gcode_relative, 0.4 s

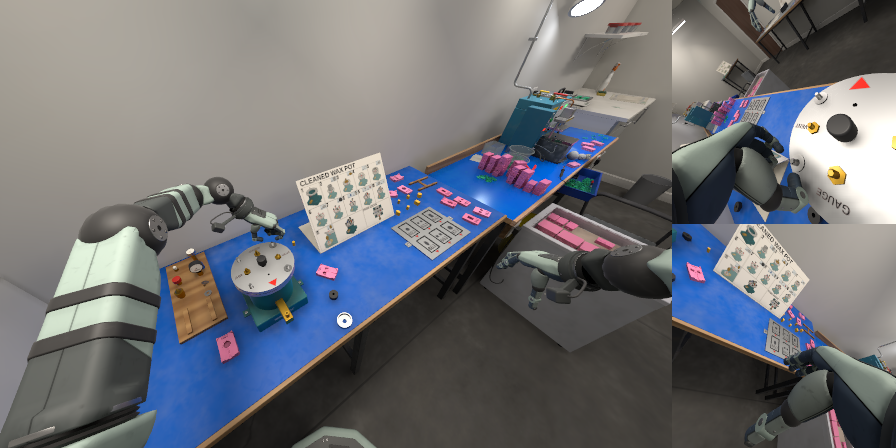R 443 -365 1076, -1 -2 -100, 99 16 -1, 81, tips 13 -10 103, 18 89 104, 3 90 105, -11 90 102. L 591 247 1004, -4 1 -100, -21 98 2, 20, tips 14 -17 90, 14 -62 92, 5 -36 63, -9 -34 56. Base. Camera 139 6 1503, 74 6 -67, 8 -100 0

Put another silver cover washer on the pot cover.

T1 G91 G1 X-0.5 Y0.1 Z0.2
T2 G91 G1 X-22.6 Y60.4 Z1.1 A-0.8 B-0.4 C12.5 S19.9
